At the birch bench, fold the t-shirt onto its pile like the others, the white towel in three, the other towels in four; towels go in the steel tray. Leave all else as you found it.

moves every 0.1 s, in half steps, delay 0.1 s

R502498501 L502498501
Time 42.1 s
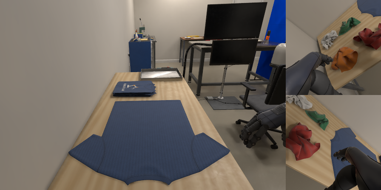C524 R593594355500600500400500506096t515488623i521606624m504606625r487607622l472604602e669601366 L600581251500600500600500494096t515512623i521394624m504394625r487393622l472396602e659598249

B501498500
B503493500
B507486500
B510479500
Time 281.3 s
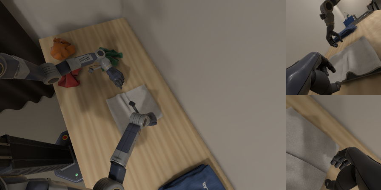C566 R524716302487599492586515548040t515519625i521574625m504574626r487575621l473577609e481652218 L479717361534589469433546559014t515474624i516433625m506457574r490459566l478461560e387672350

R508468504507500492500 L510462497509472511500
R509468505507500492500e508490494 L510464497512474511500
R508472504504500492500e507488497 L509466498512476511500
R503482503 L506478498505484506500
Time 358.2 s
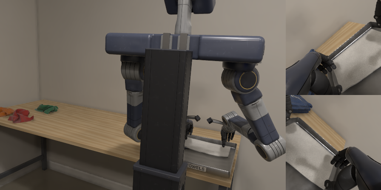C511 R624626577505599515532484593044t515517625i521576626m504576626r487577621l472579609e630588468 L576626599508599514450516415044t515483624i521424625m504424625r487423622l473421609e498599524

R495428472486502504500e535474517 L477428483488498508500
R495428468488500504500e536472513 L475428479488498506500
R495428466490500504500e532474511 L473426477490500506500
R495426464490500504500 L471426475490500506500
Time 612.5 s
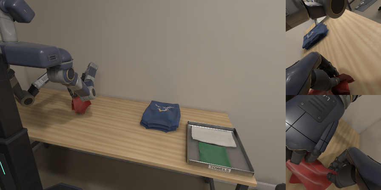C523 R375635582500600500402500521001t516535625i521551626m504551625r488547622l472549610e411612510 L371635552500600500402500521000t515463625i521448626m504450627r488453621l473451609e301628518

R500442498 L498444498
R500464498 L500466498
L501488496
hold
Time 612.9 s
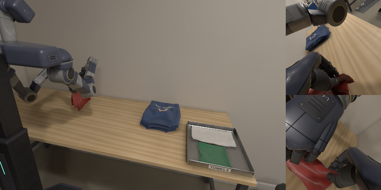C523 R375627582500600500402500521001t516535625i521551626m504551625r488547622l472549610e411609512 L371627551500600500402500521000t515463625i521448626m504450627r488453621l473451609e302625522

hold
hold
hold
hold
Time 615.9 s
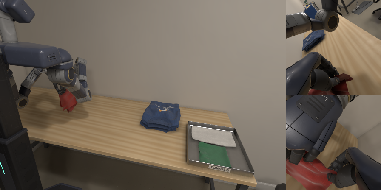C523 R357627572500600501403500524001t516535625i521551626m504551625r488547622l472549610e404616508 L351627541500600500403500523000t515463625i521448626m504450627r488453621l473451609e291631512

hold
hold
hold
B499497500
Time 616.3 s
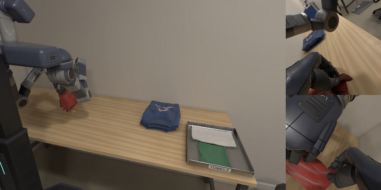C523 R357627571500600500403500524001t516535625i522551626m504551625r488547622l472549610e404616507 L351627541500600500403500523000t515463625i521448626m504450627r488453621l473451609e291631512

B496490500
B492481500
B488472501
R510496492 B485464501
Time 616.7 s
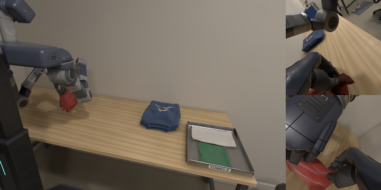C523 R361627568500600500403500524001t516535625i521551626m504551625r488547622l472549610e411616502 L355627538501600500403501523000t515463625i521448626m504450627r488453621l473451609e298631507

B482456500
B479450500
B477446501
B476442501
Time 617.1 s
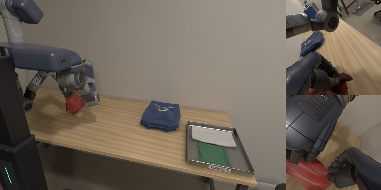C523 R379627555500600500403500524001t516535625i521551626m504551625r488547622l472549610e429616489 L373627524500600500403500523000t515463625i521448626m504450627r488453621l473451609e316631493

B475439501
B474438501
B474438501
B474439501
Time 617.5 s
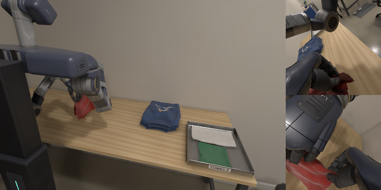C523 R401627537500600500403500524001t516535625i521551626m504551625r488547622l472549610e452616471 L396627507500600500403500523000t515463625i521448626m504450627r488453621l473451609e340631475

B476442501
B478446501
B480451501
B482458501
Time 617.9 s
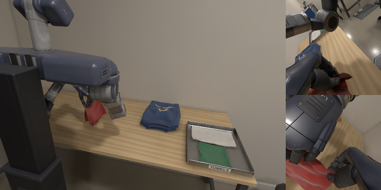C523 R423627521500600501403500524001t516535625i522551626m504551625r488547622l472549610e473616456 L418627490500600500403500522000t515463625i521448626m504450627r488453621l473451609e360631460

B485465501
B488473500
B492482500
B496491500
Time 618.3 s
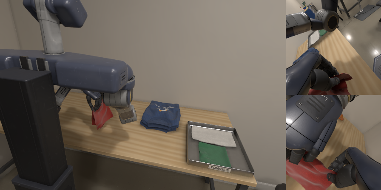C523 R436626512500600501403499524001t516535625i522551626m504551625r488547622l472549610e484616448 L430627481500600500403500522000t515463625i521448626m504450627r488453621l473451609e371631451

B499496500
B500494500
B500487500
B500480501
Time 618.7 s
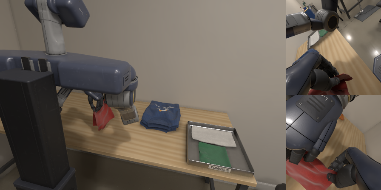C523 R437627511500600500403500523001t516535625i522551626m504551625r488547622l472549610e487616447 L431627481501600500403501522000t515463625i521448626m504450627r488453621l473451609e374631450

B500473501
B500467500
B499461500
B499456500
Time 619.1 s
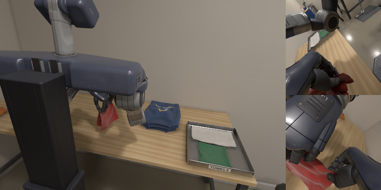C523 R450627508500600500403500523001t516535625i522551626m504551625r488547622l472549610e501616444 L445627477500600500403500522000t515463625i521448626m504450627r488453621l473451609e388631447

B499451501
B499446501
B499442500
B499438500
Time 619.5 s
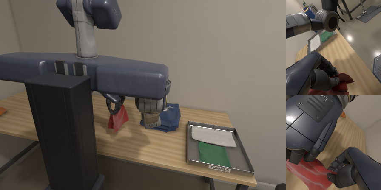C523 R471627502500600500403500523001t516535625i521551626m504551625r488547622l472549610e523616438 L465627471501600500402501522000t515463625i521448626m504450627r488453621l473451609e410631441

B499435501
B499432501
B499431500
B499430500
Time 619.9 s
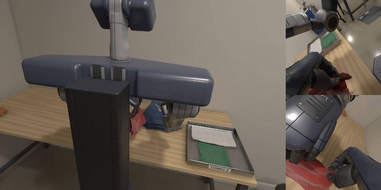C523 R499627495500600500403500523001t516535625i522551626m504551625r488547622l472549610e551616430 L494627464500600500402500522000t515463625i521448626m504450627r488453621l473451609e438631433

B499429501
B498429501
B498430501
B499431501
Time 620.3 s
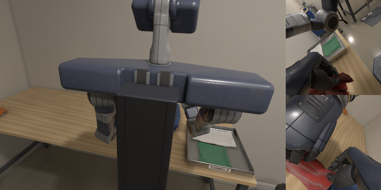C523 R529627487500600500403500523001t516535625i522551626m504551625r488547622l472549610e581616423 L524627456500600500402500522000t515463625i521448626m504450627r488453621l473451609e468631425

B499433501
B499436500
B499439500
B499442500
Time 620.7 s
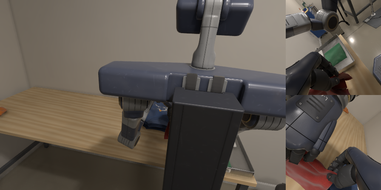C523 R557627480500600500403500523001t516535625i522551626m504551625r488547622l472549610e609616416 L552627449500600500402500522000t515463625i521448626m504450627r488453621l473451609e496631418

B499446501
B499451501
B499457500
B499462500
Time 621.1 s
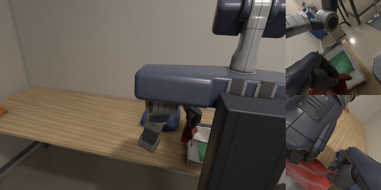C523 R579627474500600501403500522001t516535625i522551626m504551625r488547622l472549610e630616410 L574627443500600500402500521000t515463625i521448626m504450627r488453621l473451609e517631413

B500468500
B500474501
B500481500
B499487500
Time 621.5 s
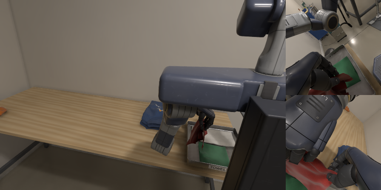C523 R592627471500600501403500522001t516535625i521551626m504551625r488547622l472549610e641616408 L587627440500600500402500521000t515463625i521448626m504450627r488453621l473451609e529631410

hold
hold
hold
hold
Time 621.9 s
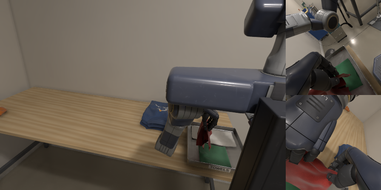C523 R594627470500600501403500522001t516535625i522551626m504551625r488547622l472549610e643616407 L589627439500600500402500521000t515463625i521448626m504450627r488453621l473451609e530631409

hold
hold
hold
hold
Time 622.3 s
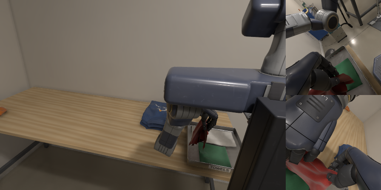C523 R594627470500600500403500522001t516535625i521551626m504551625r488547622l472549610e643616407 L589627439500600500402500521000t515463625i521448626m504450627r488453621l473451609e530631409

hold
hold
hold
hold
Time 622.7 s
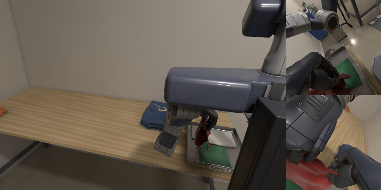C523 R594627470500600500403500522001t516535625i521551626m504551625r488547622l472549610e643616407 L589627439500600500402500521000t515463625i521448626m504450627r488453621l473451609e530631409

hold
hold
hold
hold
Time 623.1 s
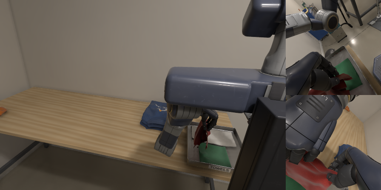C523 R594627470500600500403500522001t516535625i522551626m504551625r488547622l472549610e643616407 L589627439500600500402500521000t515463625i521448626m504450627r488453621l473451609e530631409

hold
hold
hold
hold
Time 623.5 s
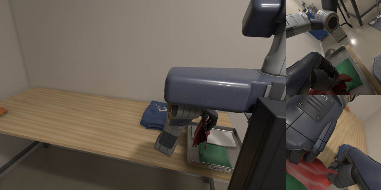C523 R594627470500600500403500522001t516535625i521551626m504551625r488547622l472549610e643616407 L589627439500600500402500521000t515463625i521448626m504450627r488453621l473451609e530631409

hold
hold
hold
hold
